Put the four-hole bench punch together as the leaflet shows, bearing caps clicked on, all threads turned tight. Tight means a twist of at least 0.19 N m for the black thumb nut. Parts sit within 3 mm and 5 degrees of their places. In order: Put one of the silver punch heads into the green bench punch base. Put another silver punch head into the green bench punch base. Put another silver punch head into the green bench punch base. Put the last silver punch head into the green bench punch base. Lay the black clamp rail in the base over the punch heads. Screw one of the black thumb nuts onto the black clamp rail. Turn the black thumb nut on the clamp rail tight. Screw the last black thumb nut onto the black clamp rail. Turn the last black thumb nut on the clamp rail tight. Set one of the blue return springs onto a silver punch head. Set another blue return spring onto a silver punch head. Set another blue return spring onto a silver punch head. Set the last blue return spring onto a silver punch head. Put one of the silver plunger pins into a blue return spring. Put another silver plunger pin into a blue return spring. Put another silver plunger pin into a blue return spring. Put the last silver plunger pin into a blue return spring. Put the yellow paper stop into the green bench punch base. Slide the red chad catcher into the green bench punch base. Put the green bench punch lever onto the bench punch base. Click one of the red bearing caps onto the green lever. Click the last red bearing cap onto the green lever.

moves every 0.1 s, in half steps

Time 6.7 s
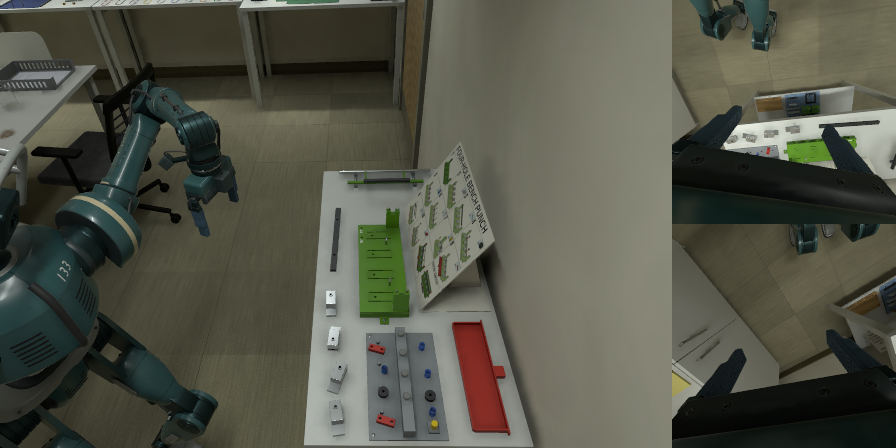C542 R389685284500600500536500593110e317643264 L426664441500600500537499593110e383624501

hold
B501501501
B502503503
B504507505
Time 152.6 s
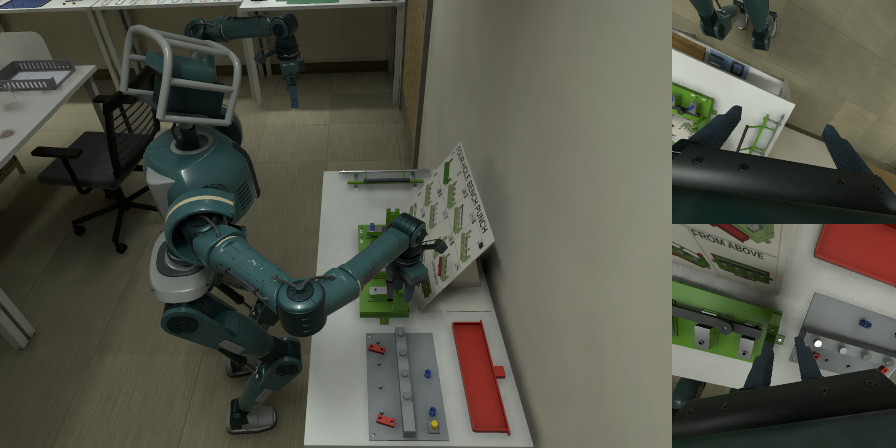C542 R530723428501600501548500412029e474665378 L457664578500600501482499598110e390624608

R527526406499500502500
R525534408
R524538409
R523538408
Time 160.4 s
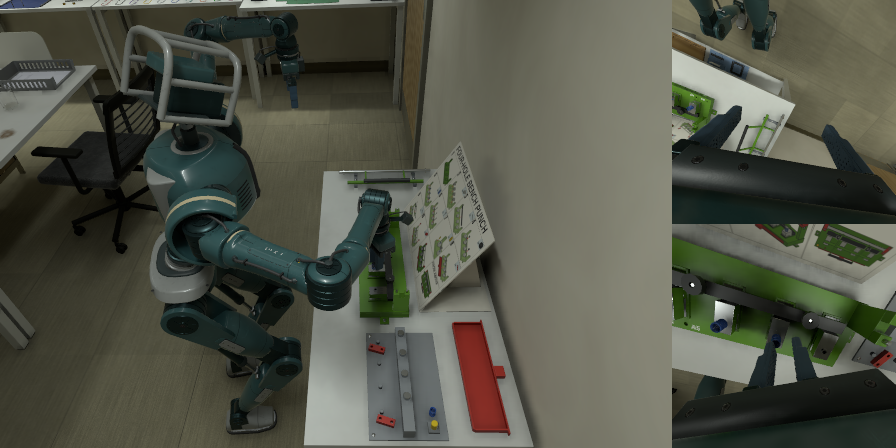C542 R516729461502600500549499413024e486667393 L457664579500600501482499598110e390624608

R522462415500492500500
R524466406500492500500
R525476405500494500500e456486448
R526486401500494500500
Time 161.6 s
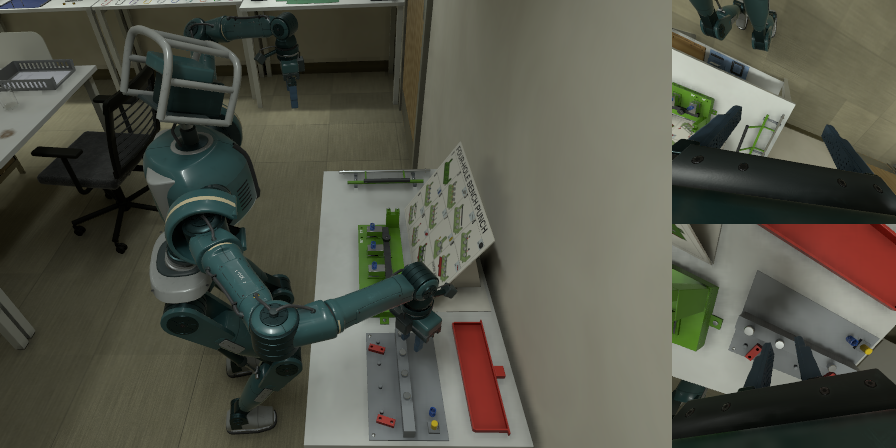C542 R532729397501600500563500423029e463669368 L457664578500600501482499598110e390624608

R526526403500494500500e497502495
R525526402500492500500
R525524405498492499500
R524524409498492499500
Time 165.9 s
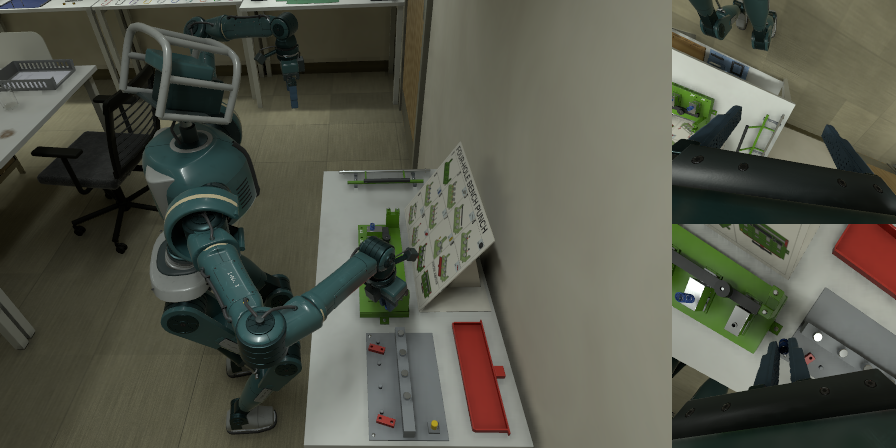C542 R519726427516598514569499428013e457669365 L457664578500600501482499598110e390623608

R468496594507500492500e527494518
R472510580505500494500e529500518
R478524561504500495500
R487526539504500498500
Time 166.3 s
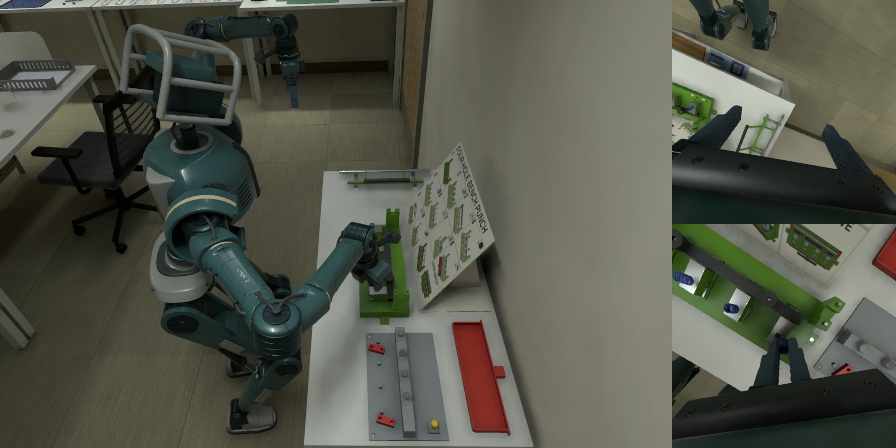C542 R513729443520596517569499427013e463669368 L457664579500600501482499598110e390624608

R493520520
R498514509501498498500
R500510503
R500506500
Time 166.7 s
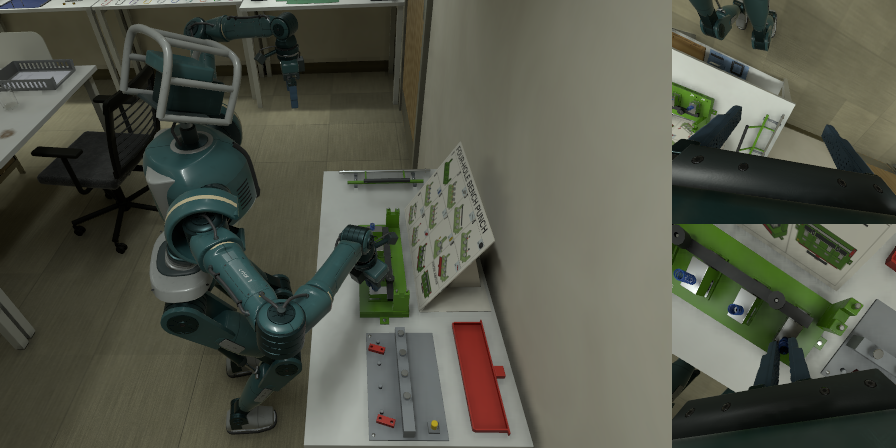C542 R513732445521596519569499428013e465670369 L457664578500600501482499598110e390624608

hold
hold
R500502500
R501504498501500498500
R503508497
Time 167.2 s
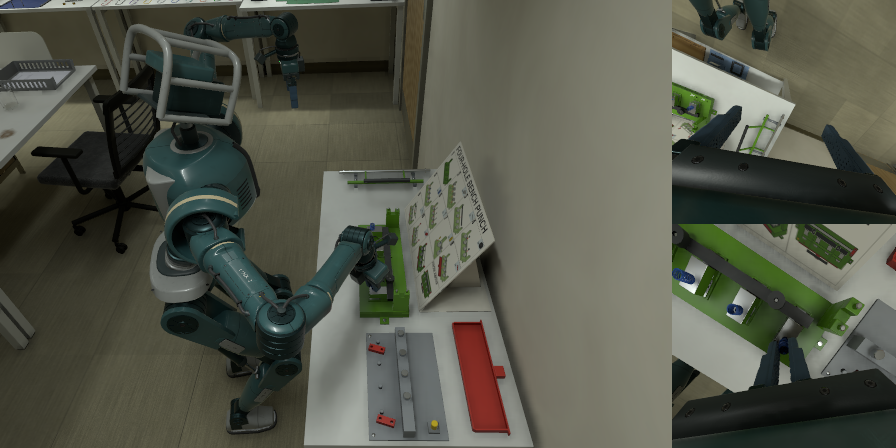C542 R513732445521596519569499428013e465670369 L457664579500600501482499598110e390624608

R503506500503500500500
R505504504
R505502504492500509500
R504502501481500518500
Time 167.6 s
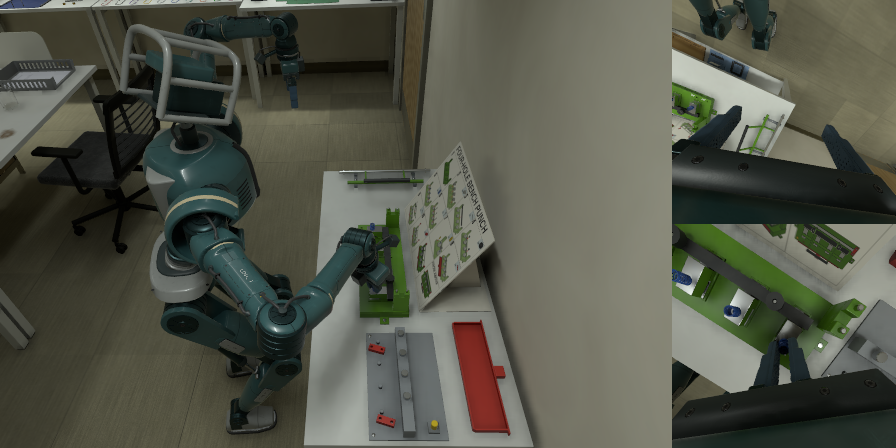C542 R514733445519597518569500428013e466670370 L457664578500600501482499598110e390624608

R503502500477500523500
R502504501479500521500
R500504500484500515500
R500504500489500509500
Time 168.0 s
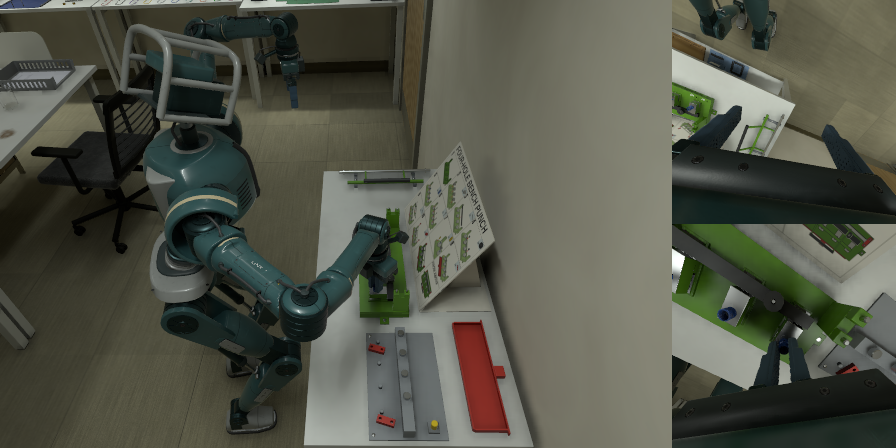C542 R514734445504600503569500428013e475669378 L457664579500600501482499598110e390624608

hold
hold
hold
R500504500500502500510
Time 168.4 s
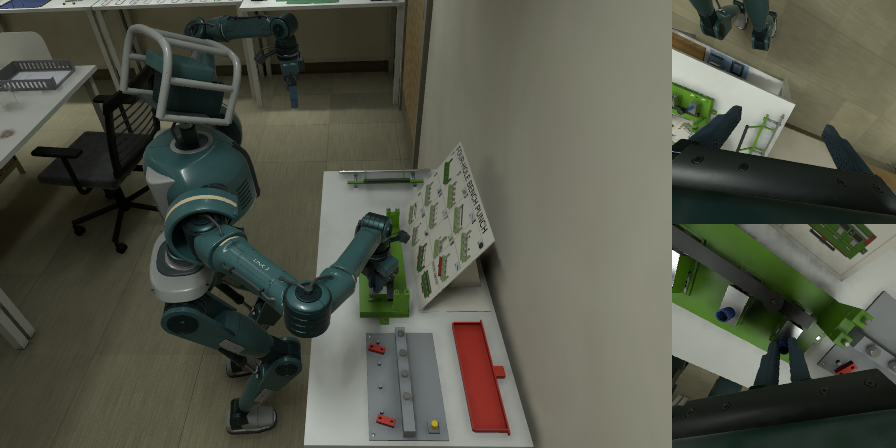C542 R514734445502600501569499428013e476669380 L457664579500600501482499598110e390624608

R500504500500502500509
hold
hold
R500494500
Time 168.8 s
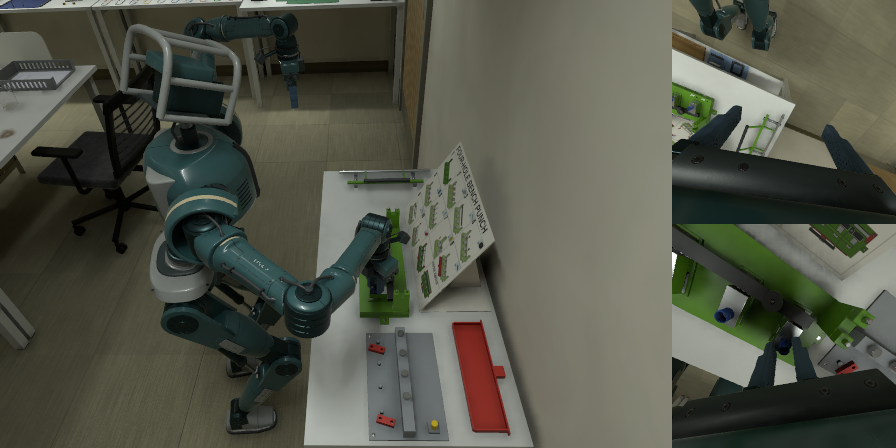C542 R514734445502600501569499427022e477670380 L457664579500600501482499598110e390624608

R500484500
R504468490500488500500
R511450472502468501500
R519446458502452501508e477478477
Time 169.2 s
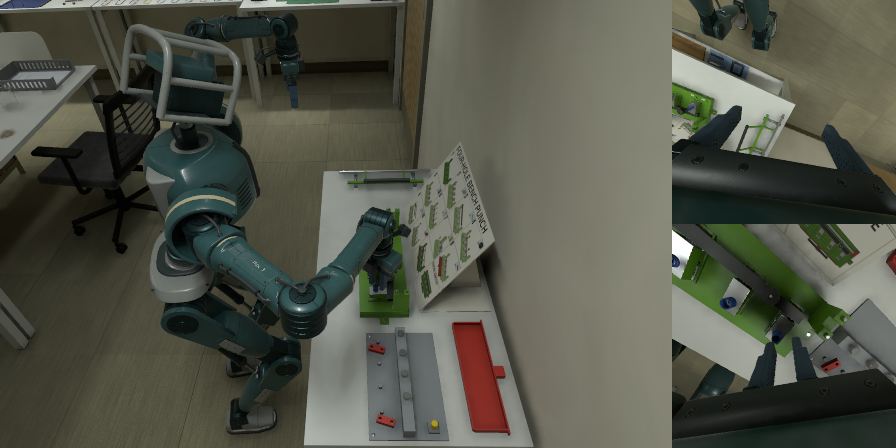C542 R516726441501600502579500439022e475667378 L457664579500600501482499598110e390624608

R522462448499442502500e479480481
R522484445497438500500
R521502443499436502500
R523514443500434500500
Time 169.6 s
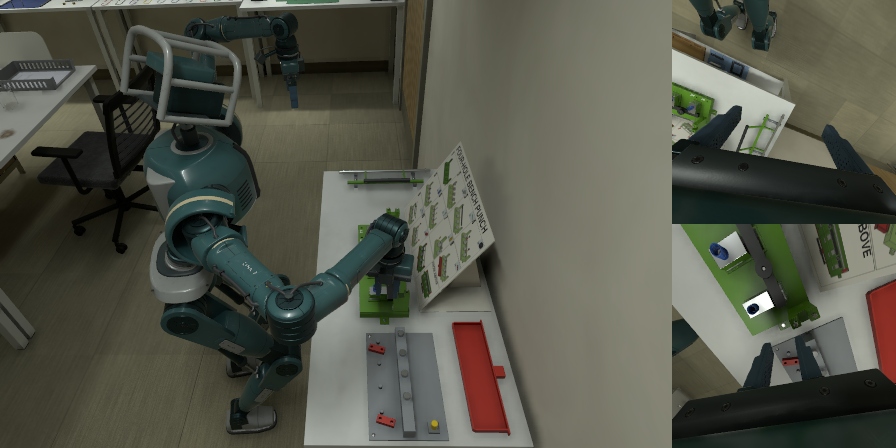C542 R520723429500600501598500482030e470665373 L457664578500600501482499598110e390624608

R522524445500434500500
R522528445500436500500
R522528445498436499500
R521524449498442499500
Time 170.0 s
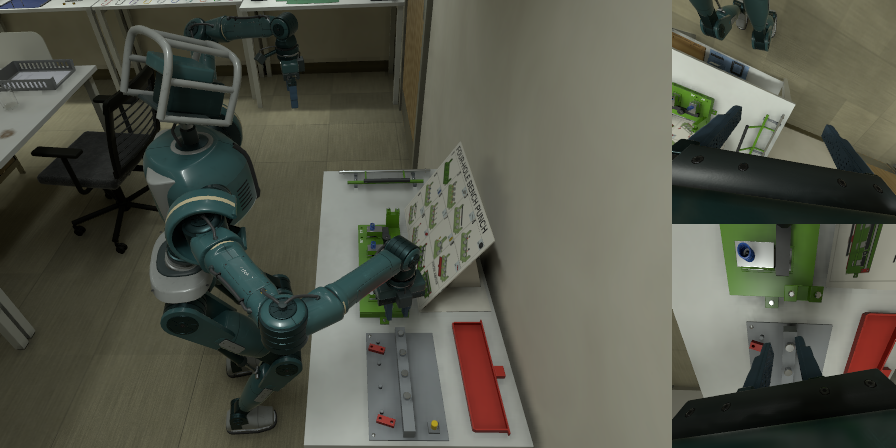C542 R525729417500600501596499530030e466668370 L457664578500600501482499598110e390624608

R515518462498456499500
R508512475500472500500
R503506487500484500500
R502502494
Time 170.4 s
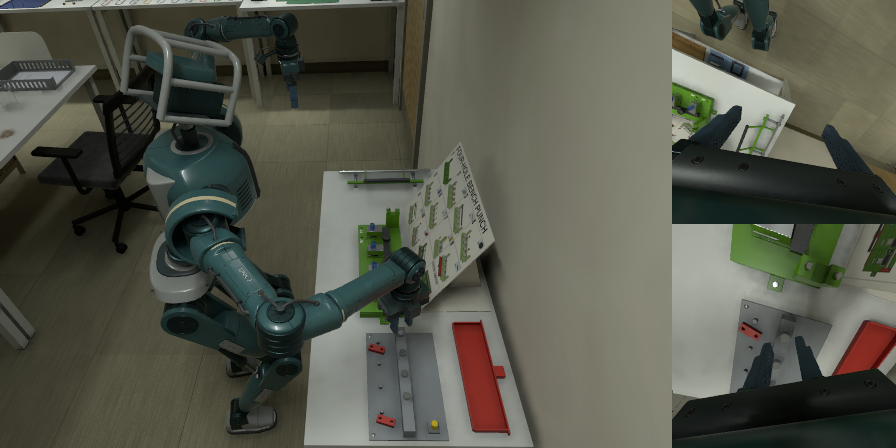C542 R527731413500600501588499547030e465669369 L457664578500600501482499598110e390624608

hold
R500500500500500500500
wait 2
R502518501
R502534504497498500500
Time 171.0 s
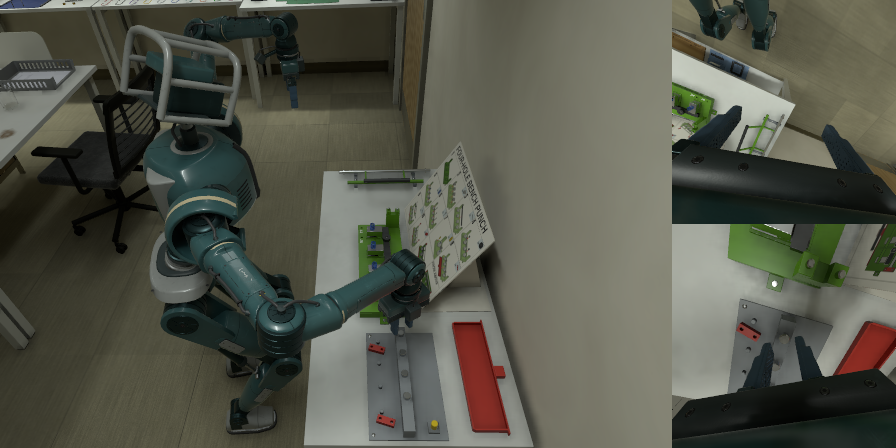C542 R527734413500600501588499547030e465669370 L457664579500600501482499598110e390624608

R500536503
R500530500
R500518500
R500510500
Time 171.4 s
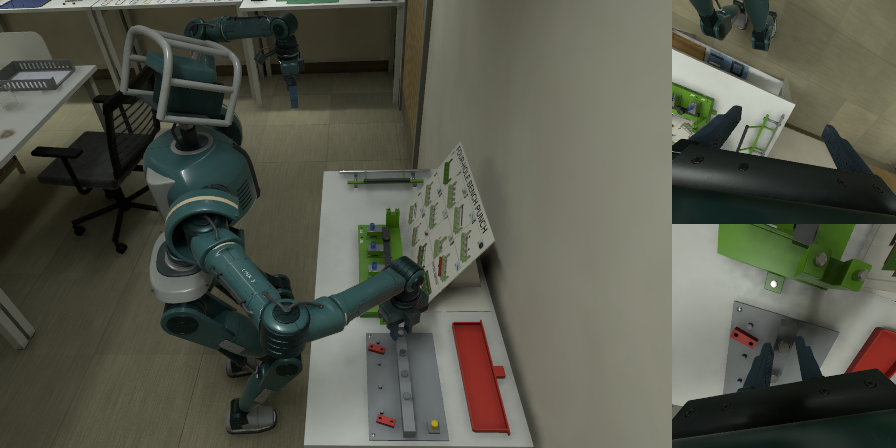C542 R527739413500600500588500548030e466671370 L457664578500600501482499598110e390624608

R500504500
hold
R500500500500500500481
hold
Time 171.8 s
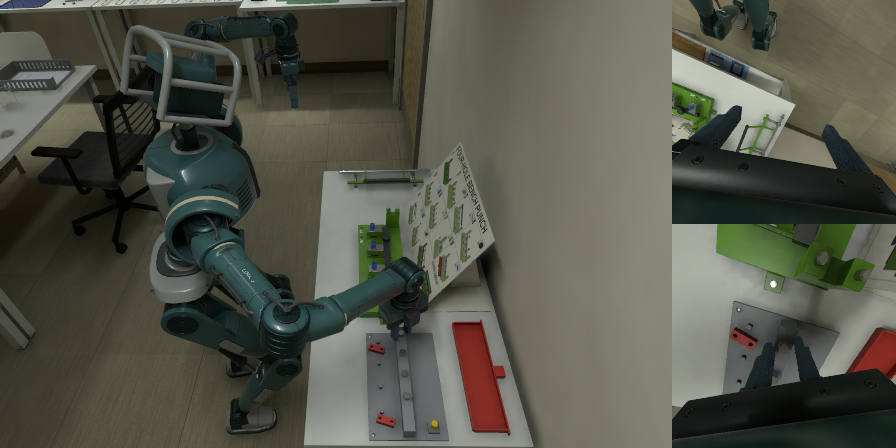C542 R527740413500600500588500548022e466671371 L457664578500600501482499598110e390624608

hold
hold
R500498500
R500482500e497490497
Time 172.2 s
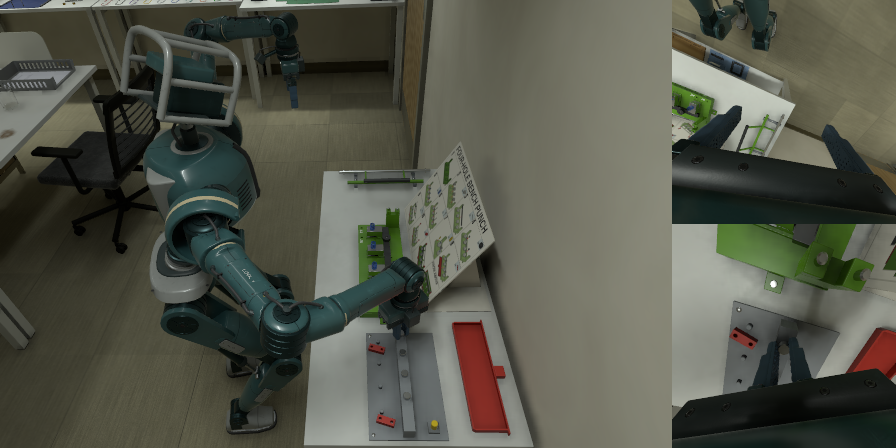C542 R527739413500600499588500548015e466671371 L457664578500600501482499598110e390624608

R500466500501500498495e498482496
R500454500500500500504
R499446504
R499436523
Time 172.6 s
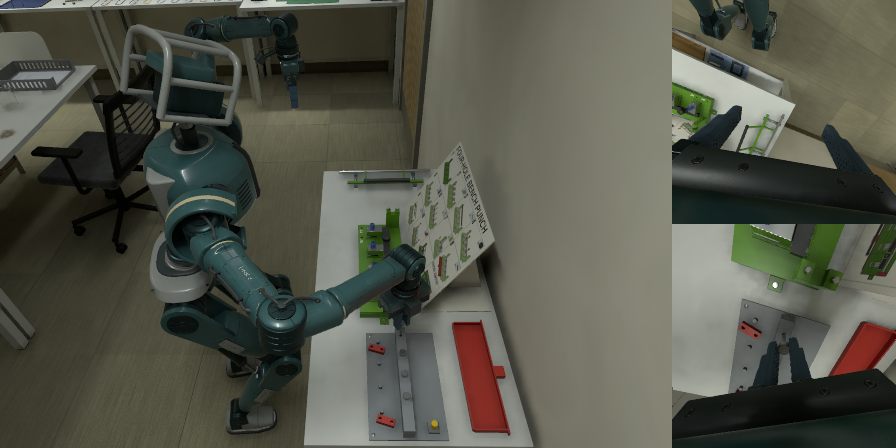C542 R527729414500600500588500548015e466668370 L457664578500600501482499598110e390624608

R494430546
R493434568
R490446584
R487462593
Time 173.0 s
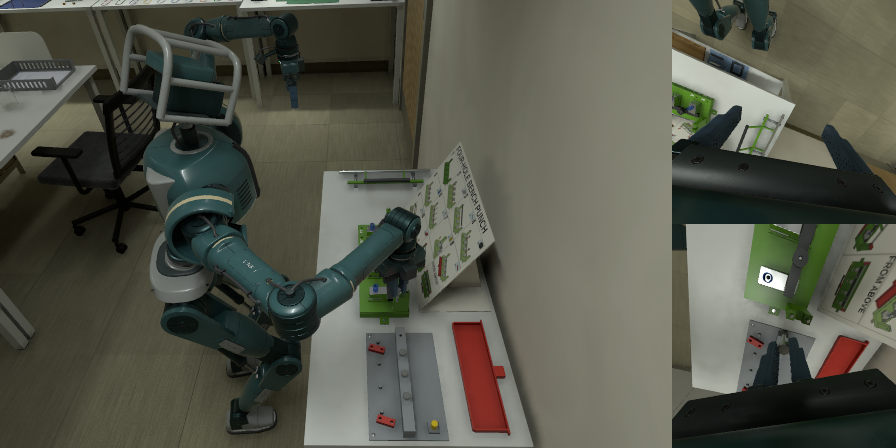C542 R525715430500600499588500548015e471664375 L457664579500600501482499598110e390624608

R486478597
R488494601e544486550
R488504604
R488506604
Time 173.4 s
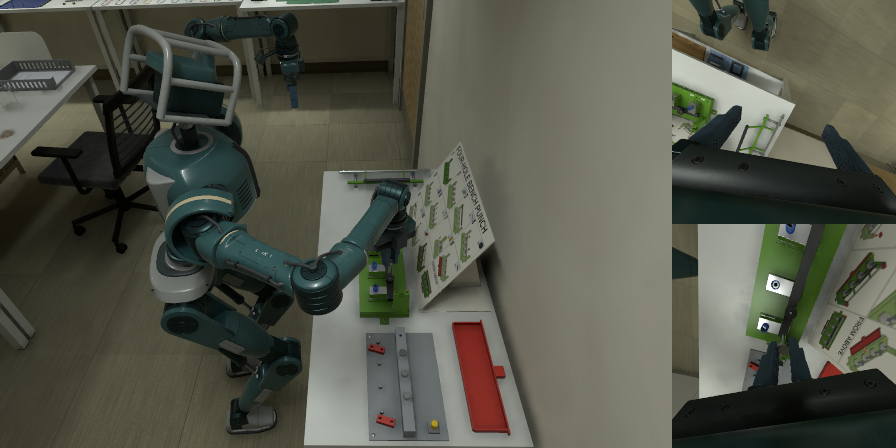C542 R522714452500600499588500548015e481661386 L457664579500600501482499598110e390624608

R487508603503500500500
R488508604
R488506604
R487508603e534492583
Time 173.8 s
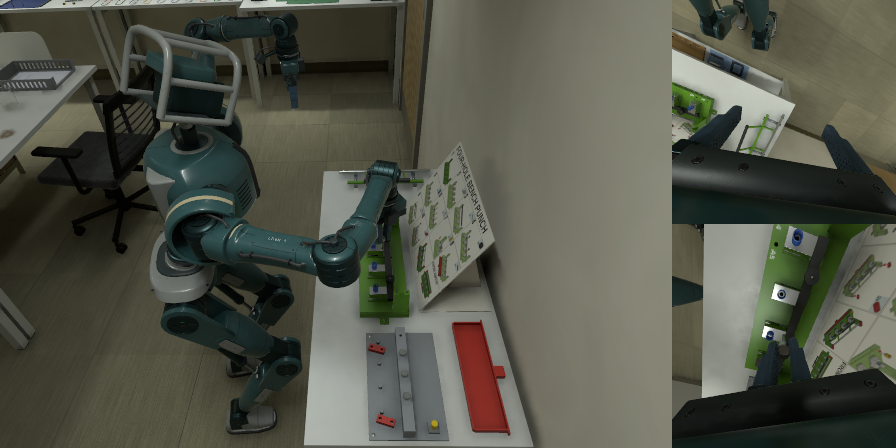C542 R519716475500600500588500548015e491661402 L457664578500600501482499598110e390624608

R487508603e530496587
R487506603e524498588
R489508600e518502588
R490508587
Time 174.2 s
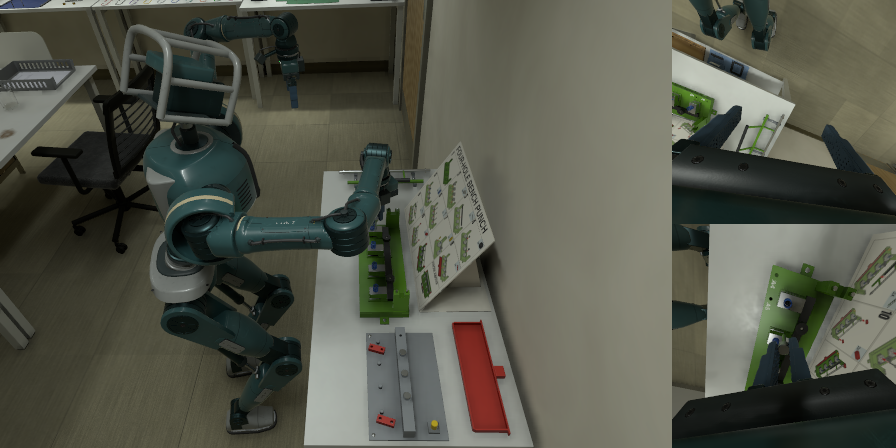C542 R516718497500600500588500548015e496661422 L457664579500600501482499598110e390624608

R492510570
R494510546
R497512524
R499510510
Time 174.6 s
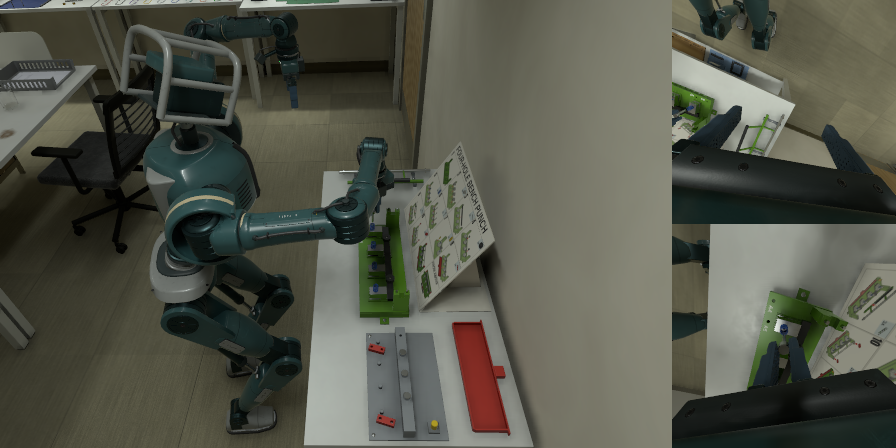C542 R515720505500600500588500548015e497662432 L457664579500600501482499598110e390624608

R499508504
R500506503
hold
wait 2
R498500499
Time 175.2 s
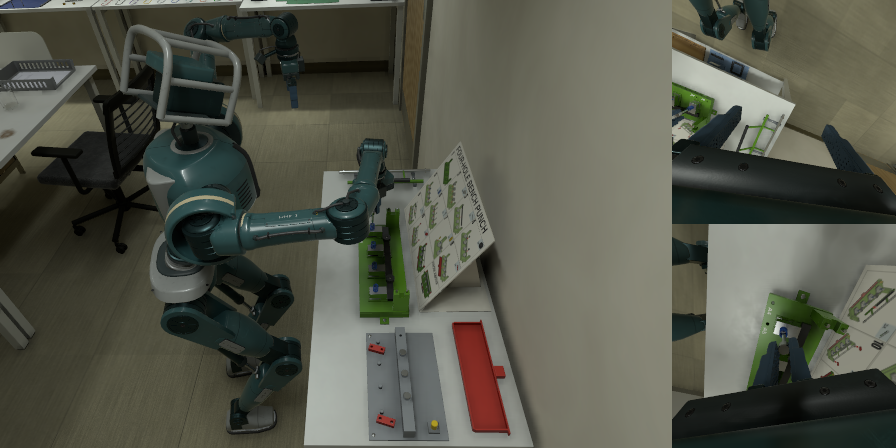C542 R515721506500600500588500548015e497663432 L457664578500600501482499598110e390624608

R498502499498500499500
R498506499
R500508500
R501510498
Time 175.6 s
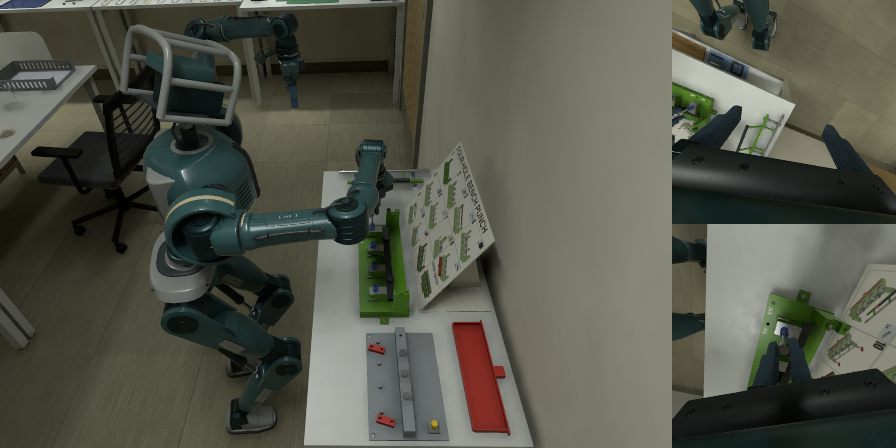C542 R515722506501600500588500548015e497663433 L457664579500600501482499598110e390624608

R501510498
R500512500
R500512500
R500510500
